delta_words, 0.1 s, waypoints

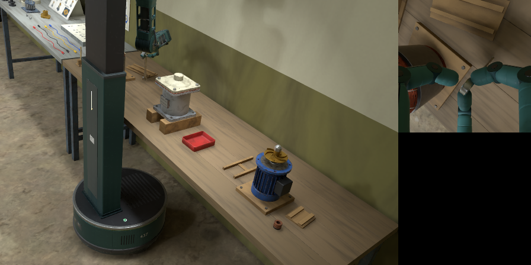R -207 829 2214, -29 89 36, 57 46 -68, 19, tips 0 -17 135, 15 9 136, -16 9 136. Base. Camera 986, 7 51 86, 99 -13 0

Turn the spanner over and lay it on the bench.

R right 0 close 14t500500500i496498498m504498498 B500500500
